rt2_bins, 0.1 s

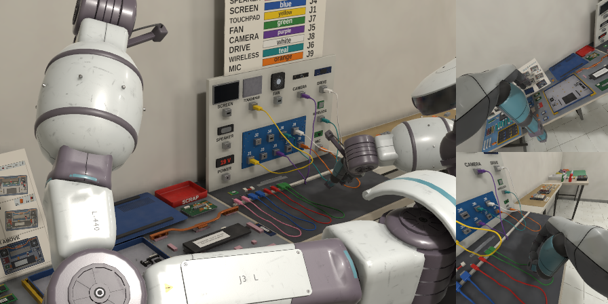R 763 -381 80, 56 12 -82, 18 -98 -2, 0, tips 24 48 134, 28 66 136, 9 54 93. L 608 460 483, 0 0 -100, -100 0 0, 119, tips 21 14 152, 30 -130 154, 6 -130 154. Base. Camera -397 959 887, 72 -58 -38, -63 -78 1

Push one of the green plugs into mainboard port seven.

0 140 127 116 127 128 131 255 128 128 128 128 128 128 128 128 127 128 128 128 128 128 128 0 128 128 128 128 128 128 128 128 128 128 128 128
